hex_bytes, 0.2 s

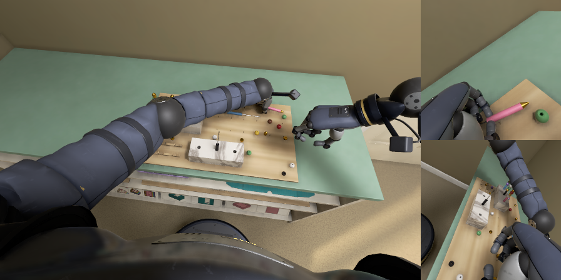R 269 448 252, -3 100 -6, -92 0 38, 10, tips 18 29 106, 18 65 108, 6 44 74, -10 40 66, -22 39 60. L 231 604 503, 18 98 -5, -29 0 -96, 0, tips 17 -35 105, 19 -55 107, 7 -44 69, -10 -40 61, -21 -39 55. Base. Head 8 60. Camera 609, 0 86 50, 100 0 0

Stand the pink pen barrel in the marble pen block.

800800800800800800E6B80080080080080080080080080080080080080080080082880173C8097FA810FEF8008008008008008008017FF7E88018017F47FD7FF7F0800800800800800
